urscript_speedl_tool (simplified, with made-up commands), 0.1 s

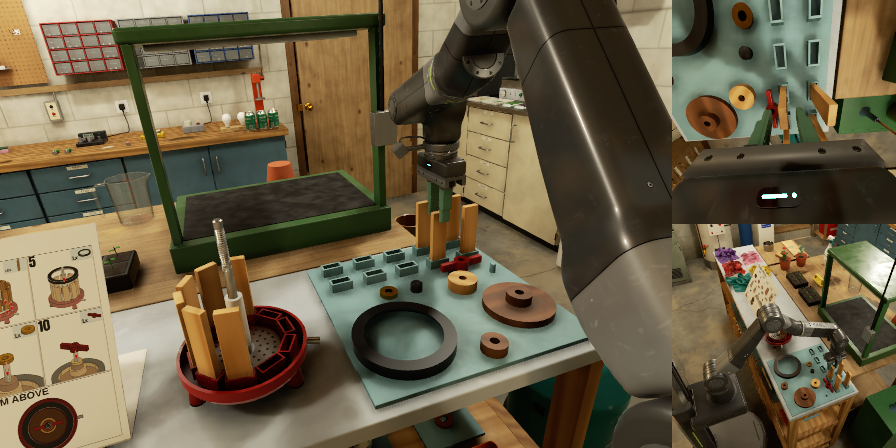R 192 336 779, 0 100 0, -30 0 95, 34. Base. Camera 471, -3 41 91, 100 7 0

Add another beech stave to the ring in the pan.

speedl(in_tool([-0.006, -0.004, 0.001, 0.00, 0.00, 0.00]), a=5)
rq_move(177)
set_base([0.000, 0.000, 0.00])
